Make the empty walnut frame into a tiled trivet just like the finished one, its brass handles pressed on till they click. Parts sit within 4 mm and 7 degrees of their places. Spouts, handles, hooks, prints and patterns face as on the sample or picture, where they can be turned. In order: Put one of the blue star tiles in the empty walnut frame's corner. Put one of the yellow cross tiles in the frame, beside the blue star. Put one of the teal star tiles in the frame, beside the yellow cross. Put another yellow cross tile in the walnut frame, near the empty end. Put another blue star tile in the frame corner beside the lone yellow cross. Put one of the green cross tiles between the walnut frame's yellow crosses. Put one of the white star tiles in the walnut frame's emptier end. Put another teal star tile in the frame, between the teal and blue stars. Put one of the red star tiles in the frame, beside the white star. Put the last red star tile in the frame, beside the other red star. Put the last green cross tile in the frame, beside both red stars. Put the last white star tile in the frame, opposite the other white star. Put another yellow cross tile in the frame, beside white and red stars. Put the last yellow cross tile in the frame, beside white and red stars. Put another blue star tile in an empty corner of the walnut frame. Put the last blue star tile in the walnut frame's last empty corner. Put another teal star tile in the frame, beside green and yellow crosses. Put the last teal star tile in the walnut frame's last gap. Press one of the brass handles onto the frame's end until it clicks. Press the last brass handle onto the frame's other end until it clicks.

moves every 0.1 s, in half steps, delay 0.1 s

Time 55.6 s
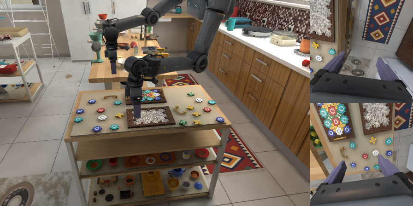C531 R440622551500600500516500401094e493552608 L481631452500600500516500401094e554588504

hold
B501500503
B503501510
B506503520
B508505531
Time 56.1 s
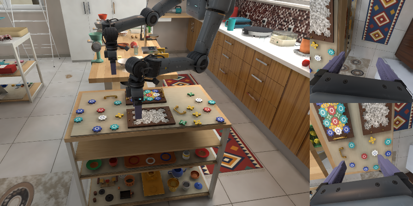C531 R440622548500600500518500402094e492552607 L483631450500600500518500402094e555588504

B511506541
B514507550
B516508557
B517509563
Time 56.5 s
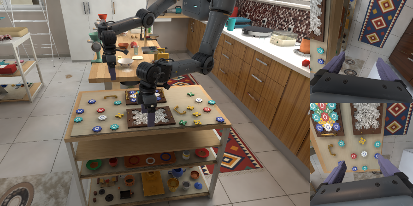C531 R441622527500600500531500405094e486552593 L497631435500600500531500405094e560588498

B518510569
B520511574
B521511577
B521511579
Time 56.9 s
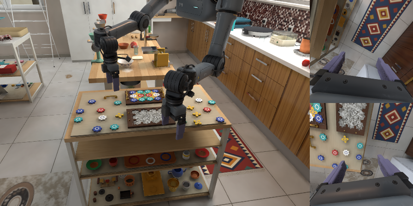C531 R449622493500600500551500414094e478552568 L523631415500600500551500414094e571588491

B521512579
B521512577
B520511575
B519510571
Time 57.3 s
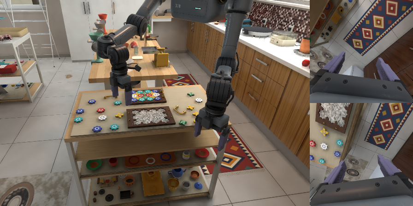C531 R466622458500600500570500428094e477552538 L557630400500600500570500429094e585588485

B518509566
B516509560
B514508553
B512506544
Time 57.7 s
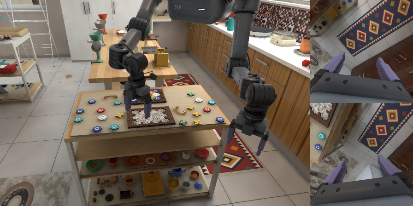C531 R486622433500600500583500444094e481552513 L587630394500600500583500444094e598588483

B510504535
B507503525
B504502516
hold
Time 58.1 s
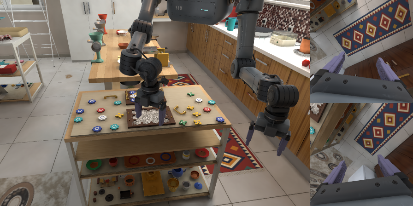C531 R498622422500600500588500452094e486552499 L602630394500600500588500452094e605588484

hold
hold
hold
hold
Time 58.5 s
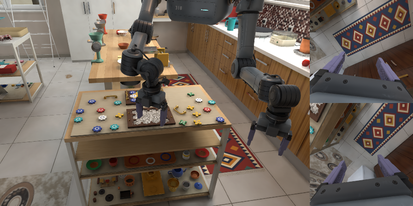C531 R499622422500600500588500452094e486552498 L602631394500600500588500452094e606588484

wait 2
R500506500 L500506500
R500520500e500518500 L500520500e500518500
R500536500e500536500 L500536500e500536500
R499546501e500544500 L499546501e500544500
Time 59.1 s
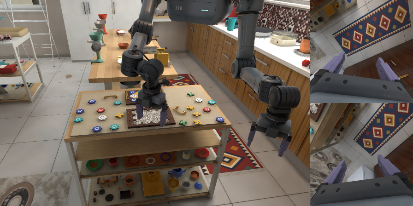C531 R499624422500600500588500452094e486553499 L603633394500600500588500452094e606590484

R500548500e499544501 L500546500e500542500
R500544500e500542500 L500544500e500542500
R500532500e501540499 L500532500e500542500
R500514500e501524499 L500514500e499526499
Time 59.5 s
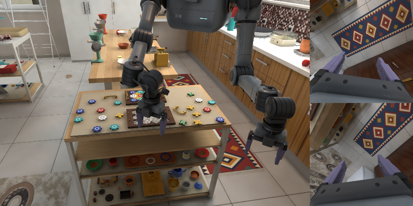C531 R499634422500600500588500452094e486563499 L603643394500600500588500452094e606599484

hold
hold
hold
hold
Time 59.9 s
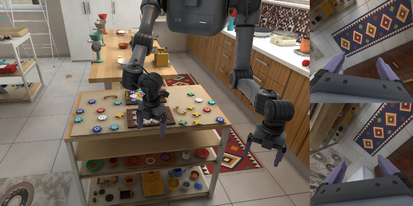C531 R499636422500600500588500452094e486566498 L603644394500600500588500452094e606602484

hold
R497502500
R489504500500496500500
R479510502500492500500
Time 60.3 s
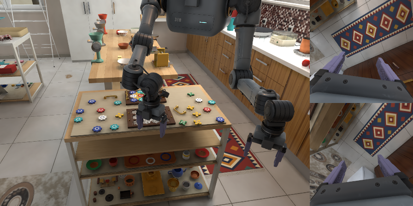C531 R499636422500600500588500452094e486566499 L603644394500600500588500452094e606602484

R466516504499488501500
R454522509497484500500
R442526512497480500500
R431530515499476501500
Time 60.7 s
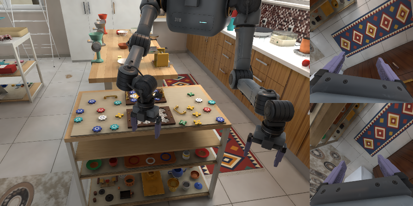C531 R492639423500600499592500461094e482568500 L603645394500600500588500452094e606602484

R423534518497472503500
R415538524497468503500
R406542533497464503500e448526541
R399542540496458504500
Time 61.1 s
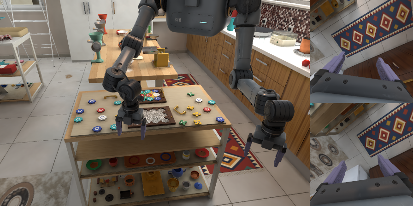C531 R475647427499600497598501481094e472571505 L603645394500600500588500452094e606602484

R395544547496454504500
R390544553497450506500
R387542562499446507500
R388540573500444508500
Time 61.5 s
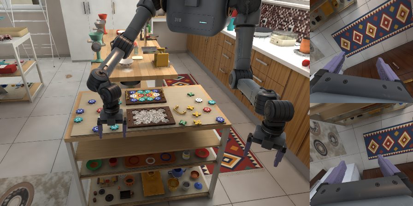C531 R452656438497600494599504515094e459575517 L603645394500600500588500452094e606602484

R390538583500442508500
R393536589500438508500
R397534595503434508500
R402530602504434507500
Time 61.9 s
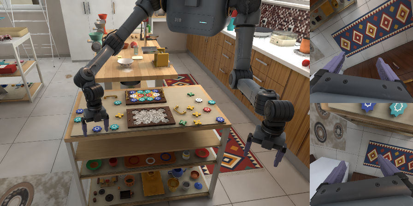C531 R428665455493599492582510557094e444576532 L603645394500600500588500452094e606602484

R409524609504434507500
R415520615506434505500
R423516617507434504500
R430510616507436504500
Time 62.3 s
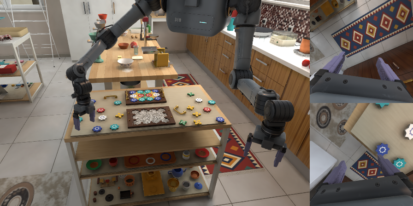C531 R407670480493599492543510590094e433572550 L602645394500600500588500452094e606602484

R440506617507438504500
R449502616507440501500
R457500610507444498500
R463496605507448498500
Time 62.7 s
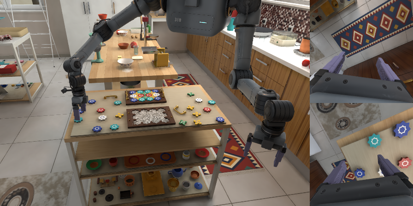C531 R394672505494600494497505600094e425566568 L603645394500600500588500452094e606602484

R471492599507452498500
R475490591506456497500
R480490580504462496500
R485490568504468496500
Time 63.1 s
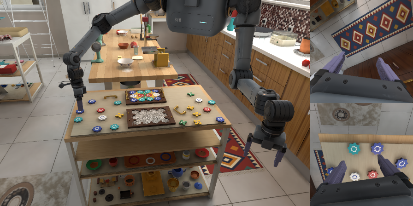C531 R387670527497600497461501592094e422558580 L603645394500600500588500452094e606602484

R491490560504474498500
R493492548503480497500
R496494534503484497500
R496496519501490499500
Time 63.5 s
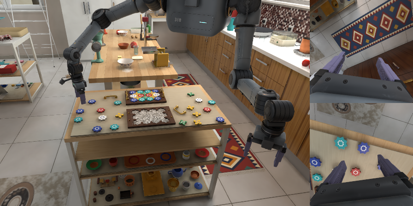C531 R385668541500600499442500582094e421552587 L603645394500600500588500452094e606602484

R499498507
hold
hold
R500502500500500500460
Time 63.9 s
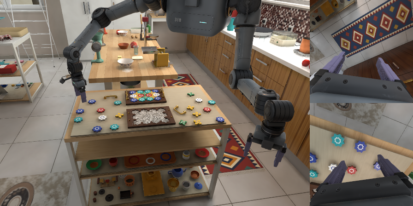C531 R384668543500600500439500579094e420551588 L603645394500600500588500452094e606602484

R500514500500500500460
R500530500500500500460
R501554499
R503570500500500500470
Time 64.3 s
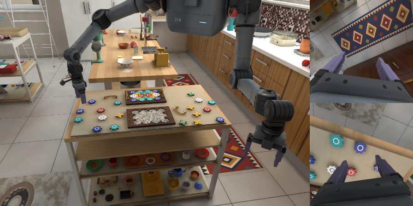C531 R384672543500600500439500579074e421554586 L602645394500600500588500452094e606602484

R503560500
R500540500
R496518502
hold
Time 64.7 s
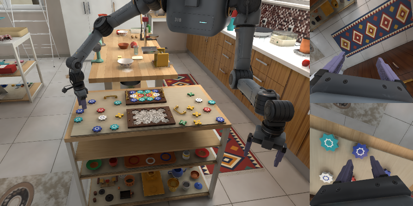C531 R384684543501600500439500579052e424562580 L603645394500600500588500452094e606602484

R500500500
hold
hold
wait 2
R500508500
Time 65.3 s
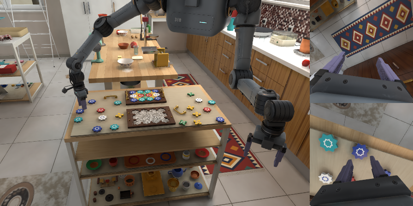C531 R384684543500600500439500579052e424563579 L603645394500600500588500452094e606602484

R500518500500498500500
R500522500
R499520499
R500516500
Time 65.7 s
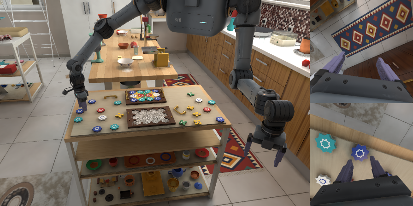C531 R384688544500600500438500578052e425565577 L603645394500600500588500452094e606602484

R500512500500500500482
hold
R500502500
hold
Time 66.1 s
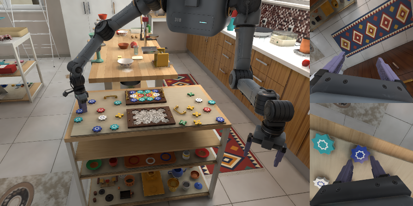C531 R384690543501600500438500578049e426567574 L603645394500600500588500452094e606602484

hold
hold
R500496500
R500482500
R504468498500498500500
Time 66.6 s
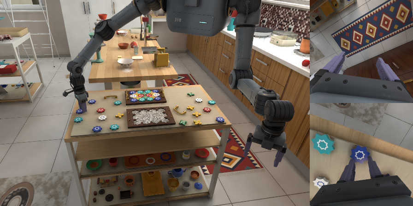C531 R384690543500600500438500578039e426567575 L603645394500600500588500452094e606602484

R532458492500490500500
R567456481500478500500
R599472470500468500500
R618492462500462500500
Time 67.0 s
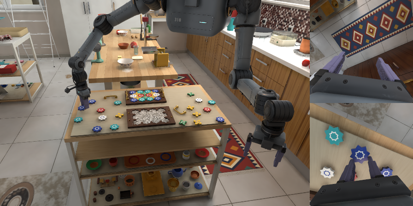C531 R391681541500600500431500573039e423559584 L602645394500600500588500452094e606602484

R627500460499458499500
R626500462499458499500
R625500463500458500500
R625502460500458500500e506522476
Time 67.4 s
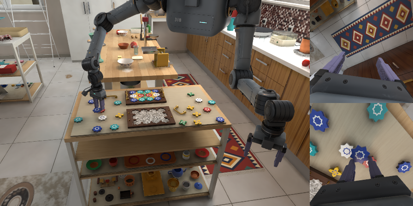C531 R418680533500600500413500549039e423559587 L603645394500600500588500452094e606602484

R625502460501458499500
R623500462501458499500
R625500463500458500500
R622500463500458500500
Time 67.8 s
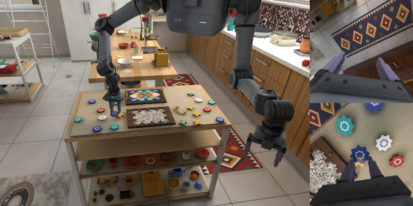C531 R446680525500600500402500518039e425565581 L602645394500600500588500452094e606602484

R615502465500462500500
R601504468499468499500
R569512479500478500500
R536516490501488499500
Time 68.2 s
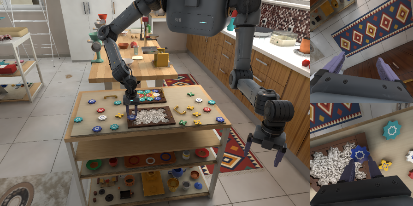C531 R471681517500600500401500490039e431574571 L603645394500600500588500452094e606602484

R513512495
hold
hold
hold
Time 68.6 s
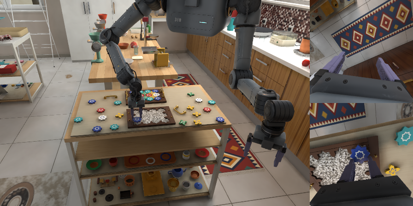C531 R475683515500600500401500484039e433577568 L603645394500600500588500452094e606602484

R500504503499498501500
R500510506499496501500
R500516506
R499518501
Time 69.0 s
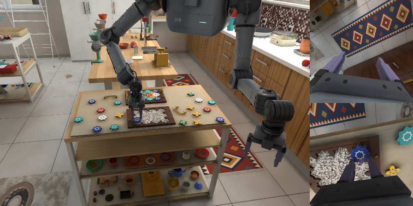C531 R475685516500600500402500483039e434577568 L603645394500600500588500452094e606602484

R500516497
R501512499500500500510
R501506501500500500506
hold
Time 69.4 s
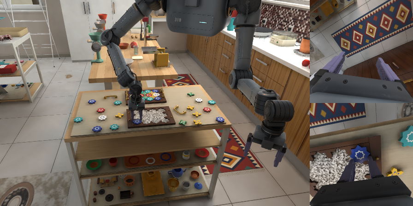C531 R475688516500600500402500483039e435579568 L603645394500600500588500452094e606602484

R500500500
R500498500
R500484500
R494470497500502500507
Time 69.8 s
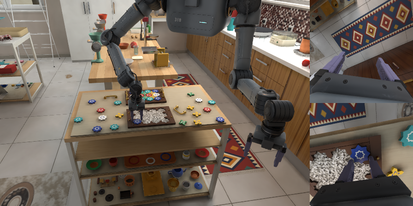C531 R476687516500600500402500483045e435579568 L603645394500600500588500452094e606602484

R467466488500516500500
R438468475500534500500
R417480466501548499500
R407494462501554499500
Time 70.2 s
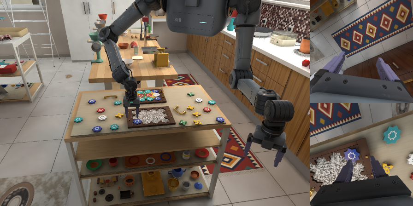C531 R466680512500600499400500500052e432575569 L603645394500600500588500452094e606602484

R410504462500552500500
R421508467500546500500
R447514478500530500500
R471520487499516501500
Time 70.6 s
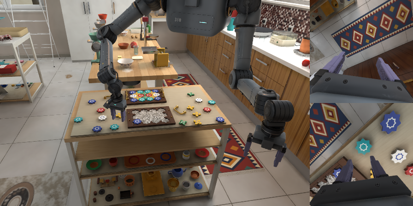C531 R448681505501600500407501536052e430573567 L602645394500600500588500452094e606602484

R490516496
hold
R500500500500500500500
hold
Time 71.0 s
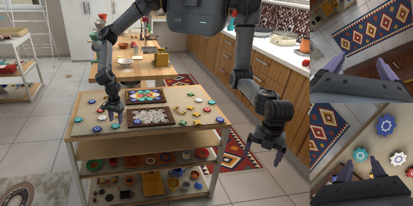C531 R446684504500600500408500540052e431574566 L603645394500600500588500452094e606602484

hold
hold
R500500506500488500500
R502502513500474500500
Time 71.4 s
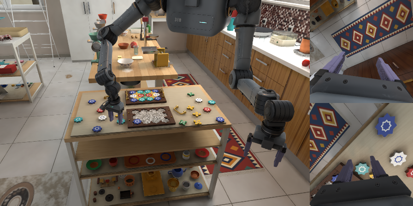C531 R446684504500600500408500539052e431574566 L603645394500600500588500452094e606602484

R502502521500460500500
R504502525500448500500
R504504528500444500500
R505504530500442500500
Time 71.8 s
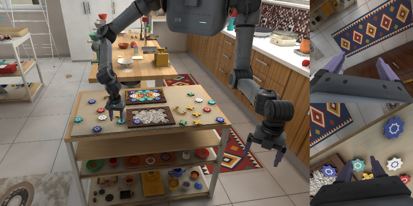C531 R446684509500600500400500507052e429572568 L602645394500600500588500452094e606602484

R504502528500442500500
R504502528500446500500
R502502521500456500500
R502504515500468500500
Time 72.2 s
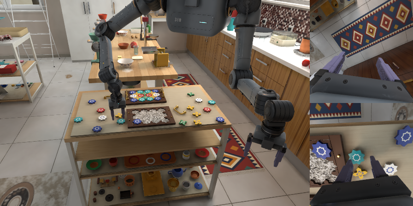C531 R447685515500600500406500466052e427569571 L602645394500600500588500452094e606602484

R500506508500484500500
R500508503
R501514501
R501518501
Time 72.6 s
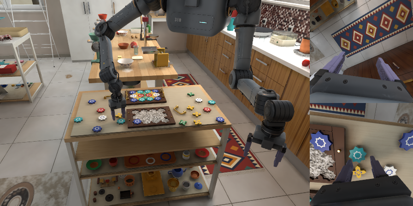C531 R447687517500600500410500456052e427568571 L602645394500600500588500452094e606602484

R500516500
R500512500500500500482
hold
hold
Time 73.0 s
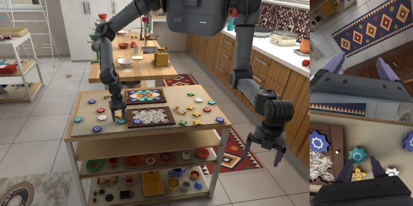C531 R447689517501600500410501456052e428570570 L602645394500600500588500452094e606602484

R500506500
hold
R499506499
R500504500
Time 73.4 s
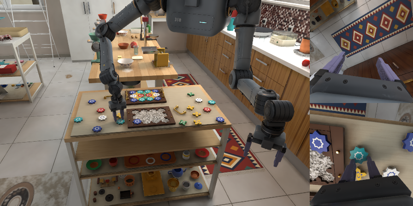C531 R447689517501600500410501456034e428570570 L602645394500600500588500452094e606602484

R500494500
R503478500
R523460502500504503500
R548452504500508500500
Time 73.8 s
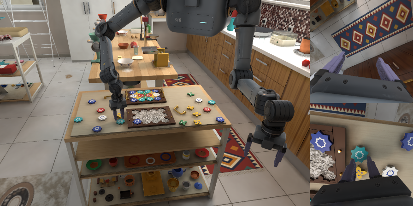C531 R448686517500600500410500456034e427569571 L603645394500600500588500452094e606602484

R582468506500512500500
R605490508500516500500
R618500509500516500500
R616500510500516500500
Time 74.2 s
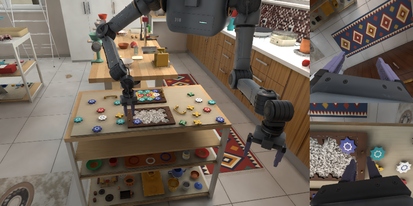C531 R467680518500600500406500466034e428570572 L603645394500600500588500452094e606602484

R615500509500518500500
R615502509500518500500
R605504508500514500500
R589506507500512500500
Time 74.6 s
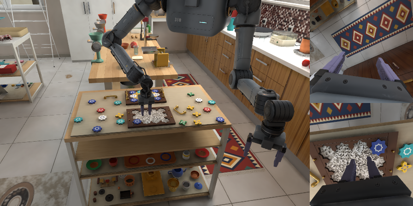C531 R493680520500600500402500478034e437581567 L603645394500600500588500452094e606602484

R558512505500510500500
R531516505
R511510502
hold
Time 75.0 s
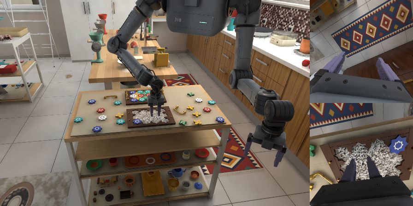C531 R504683521500600500401500484034e444588565 L603645394500600500588500452094e606602484

R499500499
hold
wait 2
R507490501500502500494
R520480505
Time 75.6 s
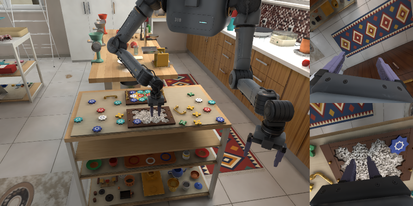C531 R504683521500600500401500483034e445588564 L603645394500600500588500452094e606602484

R556486516500506500500
R592496528500510500500
R616500537500510500500
R623500538500512500500
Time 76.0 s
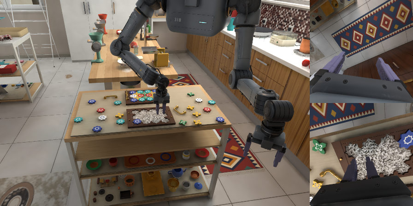C531 R515680524500600500401500488028e451592564 L602645394500600500588500452094e606602484

R623500538500512500500
R624500540500512500500
R626500538500514500500
R623500538500514500500
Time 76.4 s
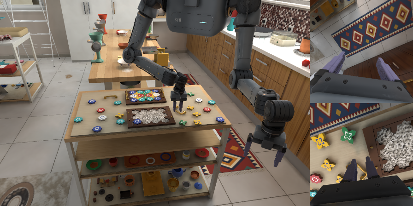C531 R543680533500600500400500497028e469602564 L602645394500600500588500452094e606602484

R614502536500512500500
R602506532500510500500
R570514522
R534522510501502499500
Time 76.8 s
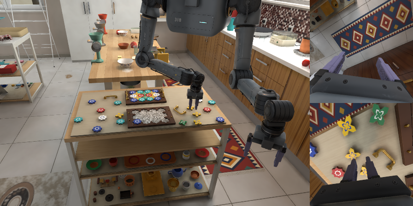C531 R568681540499600500400499507028e488606562 L603645394500600500588500452094e606602484

R509516503
hold
R501500501499500499500
hold
